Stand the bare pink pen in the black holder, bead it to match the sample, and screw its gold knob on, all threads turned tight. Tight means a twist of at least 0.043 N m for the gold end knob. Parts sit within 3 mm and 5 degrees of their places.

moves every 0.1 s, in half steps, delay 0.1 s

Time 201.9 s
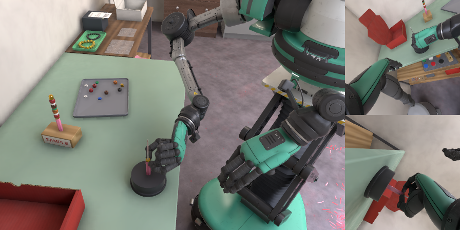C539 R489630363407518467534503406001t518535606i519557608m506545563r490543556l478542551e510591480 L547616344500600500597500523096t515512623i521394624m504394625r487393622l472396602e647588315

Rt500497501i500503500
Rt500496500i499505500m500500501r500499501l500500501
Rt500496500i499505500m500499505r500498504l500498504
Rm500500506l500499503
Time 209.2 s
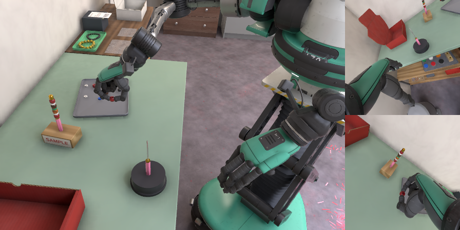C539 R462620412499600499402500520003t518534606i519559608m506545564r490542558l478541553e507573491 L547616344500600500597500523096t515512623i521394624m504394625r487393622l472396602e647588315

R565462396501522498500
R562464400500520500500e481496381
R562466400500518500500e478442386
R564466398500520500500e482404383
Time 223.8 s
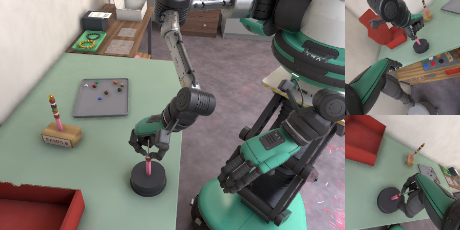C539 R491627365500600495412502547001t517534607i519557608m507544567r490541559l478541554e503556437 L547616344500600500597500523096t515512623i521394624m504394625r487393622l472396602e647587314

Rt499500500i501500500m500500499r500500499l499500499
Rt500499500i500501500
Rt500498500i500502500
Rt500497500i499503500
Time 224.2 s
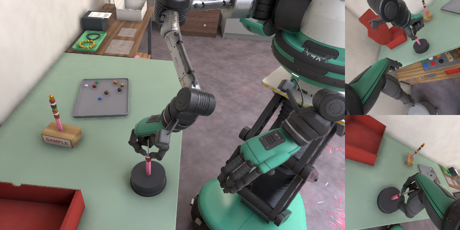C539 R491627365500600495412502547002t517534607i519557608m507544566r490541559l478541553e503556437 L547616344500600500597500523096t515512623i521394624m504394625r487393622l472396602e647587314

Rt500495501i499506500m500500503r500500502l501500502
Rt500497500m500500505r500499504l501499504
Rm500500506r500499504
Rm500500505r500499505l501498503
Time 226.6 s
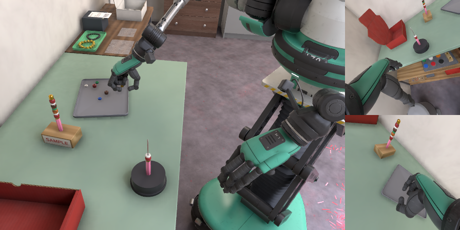C539 R464634449501600498401500486009t517530607i518564608m507544574r491540565l479539559e532562523 L547616344500600500597500523096t515512623i521394624m504394625r487393622l472396602e647587314

R445516620500470502500
R452524608500474502500
R461534594500480502500
R473540566500488502500
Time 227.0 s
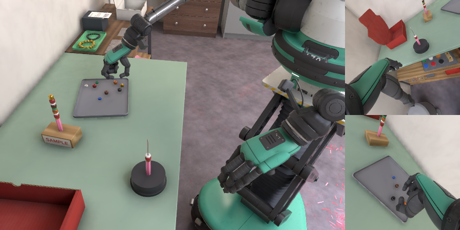C539 R453638473500600499406500467009t517530607i518564608m507544574r491540565l479539559e541562528 L547616344500600500597500523096t515512623i521394624m504394625r487393622l472396602e647587314

R482536544
R493524520
R498510509e500506500
Re500510500
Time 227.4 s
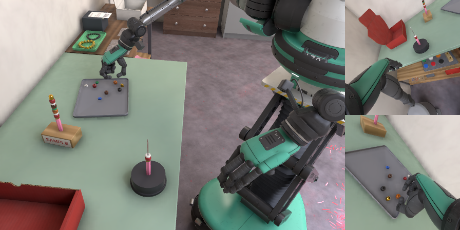C539 R448645483499600499407499462009t517530607i518564608m507544574r491540565l479539559e539561527 L547616344500600500597500523096t515512623i521394624m504394625r487393622l472396602e647587314

hold
hold
R502514500
R502528500500500498500
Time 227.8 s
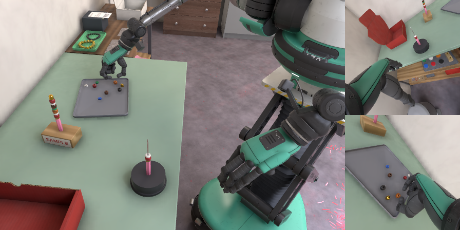C539 R449645483499600499407499462009t517530607i518564608m507544574r491540565l479539559e540562527 L547616344500600500597500523096t515512623i521394624m504394625r487393622l472396602e647587314

R502532500
R500526500
R500516500
hold
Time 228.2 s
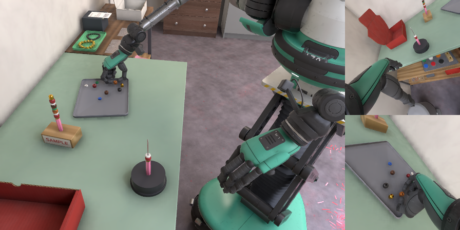C539 R449651483500600499407500462009t517530607i518564608m507544574r491540565l479539559e537562526 L547616344500600500597500523096t515512623i521394624m504394625r487393622l472396602e647587314

hold
hold
Rt500505500i500495500
hold
Ri500495500
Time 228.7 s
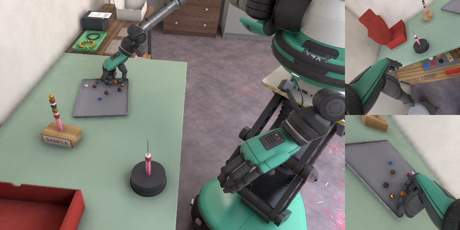C539 R449652483500600499407500462007t517531607i518563608m507544574r491540565l479539559e537562526 L547616344500600500597500523096t515512623i521394624m504394625r487393622l472396602e647587314

Rt500499500i500499500
Rt501500498i501498498m500500499l500500499
Rt501502498i501497498m500500497r500500497l500500497
Rl501500497
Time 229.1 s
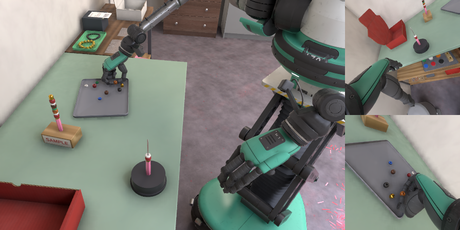C539 R449652483500600499407500462004t518532606i518560607m507544573r491540565l479539559e537562526 L547616344500600500597500523096t515512623i521394624m504394625r487393622l472396602e647587314

Rt500503499i500496499m500500497r500500497
Rm500500497r500500497l501501498
Rt500503499m500500497l500500498
Rt500504499m500500497r499500497l500500498
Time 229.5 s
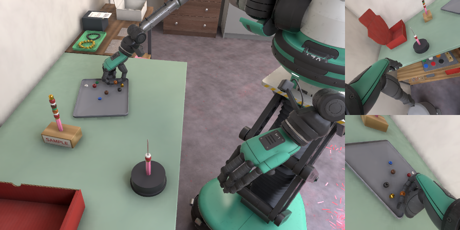C539 R449652483500600499407500462003t518533606i518559608m507544569r491540561l479540555e537562526 L547616344500600500597500523096t515512623i521394624m504394625r487393622l472396602e647587314

R500496500m500500497l500500498
R500482500
R501466498m500501498r500501499l500501499
R508448482500504500500
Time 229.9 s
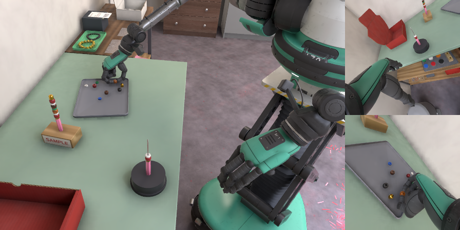C539 R449649483500600499407500462003t517533606i518559608m507544566r490540559l479540553e537562526 L547616344500600500597500523096t515512623i521394624m504394625r487393622l472396602e647587314

R515438461500510500500
R527440425500518500500i501496498r500501499l500501499e512506505
R536450396502524500500e491508496
R542458378502528500500e470508485
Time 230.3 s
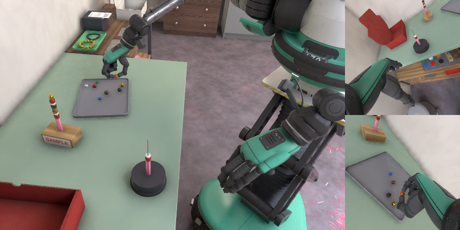C539 R453638473500600499404500471003t517533606i518559608m507545565r490541558l478541552e541562528 L547616344500600500597500523096t515512623i521394624m504394625r487393622l472396602e647587314

R543458374500528500500e454502472
R545460374500530500500e435498462
R545456374500530500500
R545460374500530498500
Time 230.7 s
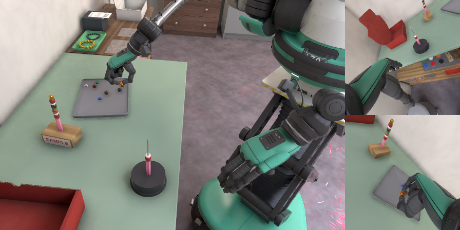C539 R462630448500600499400499490003t517533606i519559608m507545565r490542558l478542552e533563523 L547616344500600500597500523096t515512623i521394624m504394625r487393622l472396602e647587314

R545458374500528498500
R545458374500528500500
R546458376502530500500e409462380
R546458376501530498500e420458365
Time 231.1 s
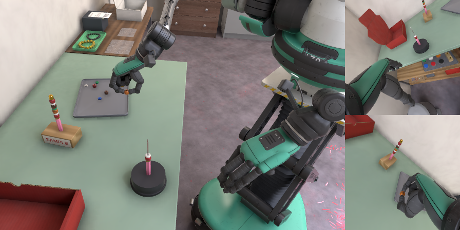C539 R471621422499600499401500510003t517533606i519559608m507545565r490542558l478542552e514558507 L547616344500600500597500523096t515512623i521394624m504394625r487393622l472396602e647587314

R546458376500530500500
R546460376500528500500
R545458374500528500500
R546460376500528498500
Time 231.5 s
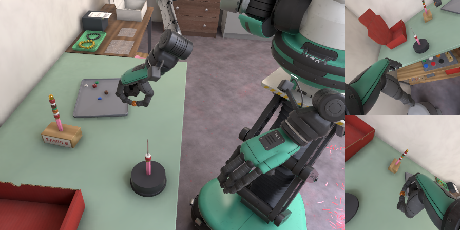C539 R480613398499600499405500530003t517533606i519559608m507545565r490542558l478542552e501551478 L547616343500600500597500523096t515512623i521394624m504394625r487393622l472396602e647588314

R547466379500526498500e502480357
R541480391500518498500e514486371
R535494407500510500500
R527508432500504500500
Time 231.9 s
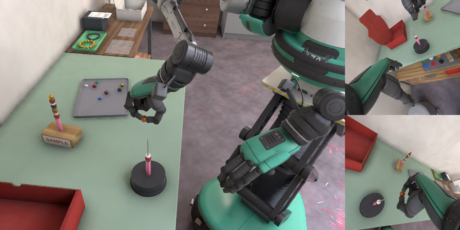C539 R489607374501600499411501545003t517533606i519559608m507545565r490542558l478542552e500547449 L547616343500600500597500523096t515512623i521394624m504394625r487393622l472396602e647587314

R518506455
R509506477
R502502493498500500500
hold
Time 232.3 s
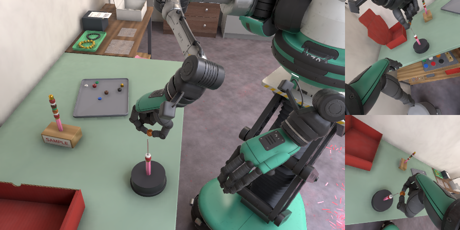C539 R492609366500600500411501546003t517533606i519559608m507545565r490542558l478542552e503549438 L547616343500600500597500523096t515512623i521394624m504394625r487393622l472396602e647587314

hold
hold
R495508497
R490516494
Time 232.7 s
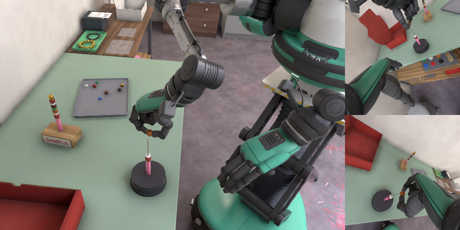C539 R492609366500600499411501546003t517533606i519559608m507545565r490542558l478542552e503549438 L547616344500600500597500523096t515512623i521394624m504394625r487393622l472396602e647587314

R493520496
R498520499
R500524500
R500532500
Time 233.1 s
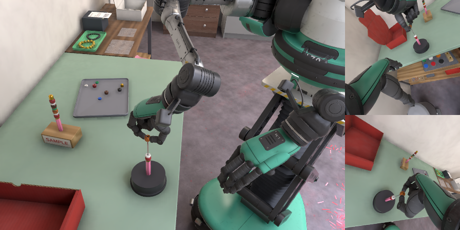C539 R491613365500600499411501546003t517533606i519559608m507545565r490542558l478542552e503550437 L547616344500600500597500523096t515512623i521394624m504394625r487393622l472396602e647587314

R500542500
R500548500e501516496
R502544500e502514493
R502536500e501510498
